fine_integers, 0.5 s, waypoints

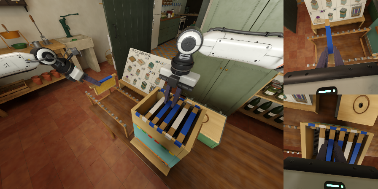R 445 -131 316, 0 0 -100, -64 -77 0, 25. L 623 275 292, 44 -36 -82, -64 -77 0, 19. Base. Camera 153 0 649, 72 0 -70, 0 -100 0
44462,-13107,31570,-29516,10743,34,2500,62314,27477,29223,26498,-9629,8339,1902,0,0,0

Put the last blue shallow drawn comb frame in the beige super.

46673,-8899,36892,-29481,10746,21,3500,55216,18924,32935,26425,-9571,8361,0,-1,-2,0
